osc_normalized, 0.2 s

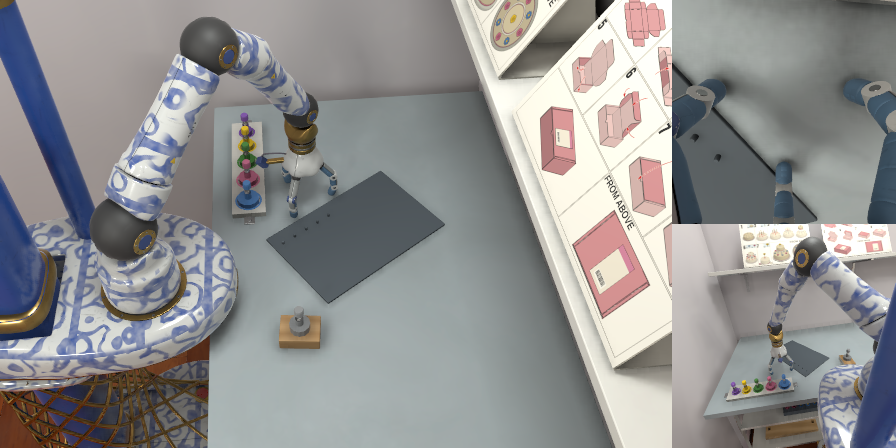R 383 310 15, 0 -1 -100, 45 89 -1, 109, tips 0 -62 147, 55 32 147, -54 31 147. Base. Camera 337 -819 1220, 7 65 -76, 99 -10 0

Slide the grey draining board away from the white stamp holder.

[0.075, -0.089, 0.004, 0.000, 0.000, -0.007, -0.55, 0.000, 0.000, 0.000, 0.000, 0.000, 0.000, 0.000, 0.000, 0.000, 0.000, 0.000, 0.000]
